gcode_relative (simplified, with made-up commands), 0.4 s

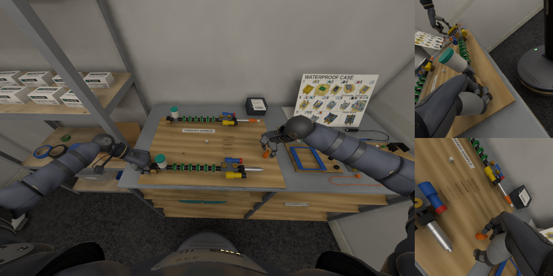R 488 -261 112, -19 -19 -96, 93 28 -23, 23, tips 16 20 125, 15 73 125, 6 43 74, -10 41 66, -21 39 60. L 428 305 16, 0 0 -100, 0 100 0, 0, tips 35 -65 102, 21 -42 64, 6 -40 64, -10 -37 59, -22 -37 55. Base. Head 2 50. Camera 127 3 630, 64 2 -77, 3 -100 0

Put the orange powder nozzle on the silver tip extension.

T1 G91 G1 X16.2 Y-11.2 Z-6.2 A-14.2 B-12.8 C17.9 S23.4
